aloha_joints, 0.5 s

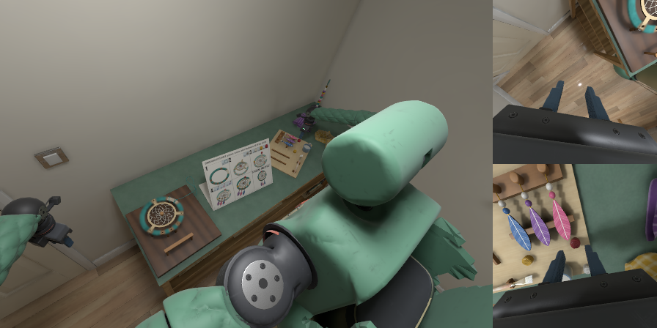R joints 56 73 -87 68 92 -58 -27, 657 -836 71, 0 0 -100, 36 -93 0, 38. L joints 100 87 -117 113 83 -73 -21, 585 593 287, 0 0 -100, -75 -66 0, 42. Torso joints 920. Base. Camera 62 371 1130, 43 -49 -76, -61 -78 16
[1.740, 1.515, -2.047, 1.977, 1.454, -1.278, -0.372, 0.38, 0.973, 1.278, -1.521, 1.181, 1.612, -1.014, -0.477, 0.35, 0.920, 0.000, 0.000, 0.000]

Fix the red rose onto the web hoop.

[1.740, 1.514, -2.047, 1.976, 1.455, -1.278, -0.372, 0.38, 0.945, 1.250, -1.517, 1.139, 1.622, -0.989, -0.494, 0.35, 0.920, 0.000, 0.000, 0.000]
